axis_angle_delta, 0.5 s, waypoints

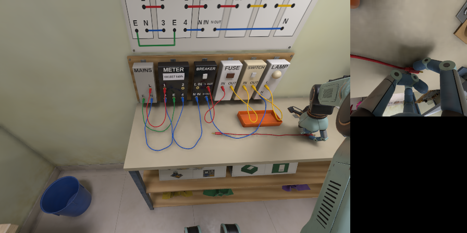R 436 -429 0, -3 -33 -94, -8 -94 33, 28, tips 0 28 102, 17 9 132, -16 9 133. Base. Camera 75 205 535, 70 -4 -72, -6 -100 0

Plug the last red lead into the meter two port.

position: 0.0 0.0 0.0; gripper: 0.6; thumb: 0.0 0.0 0.0; index: -1.1 -0.6 -0.4; middle: 1.1 -0.6 -0.4
